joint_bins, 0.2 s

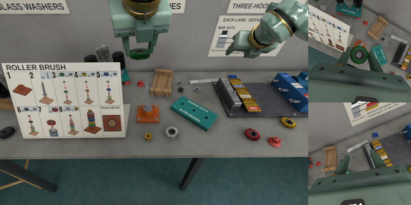R joints 123 49 -113 94 -134 68 45, 673 -319 271, 70 -11 -70, -16 -99 -1, 62. L joints 142 12 -109 94 -107 96 62, 524 38 354, 46 12 -88, 26 -97 0, 52. Torso joints 282. Base. Head 0 46. Camera 170 -1 518, 70 0 -72, 0 -100 0

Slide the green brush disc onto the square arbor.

128 128 128 128 128 128 128 145 128 128 128 128 128 128 128 111 128 123 112 128 128 128
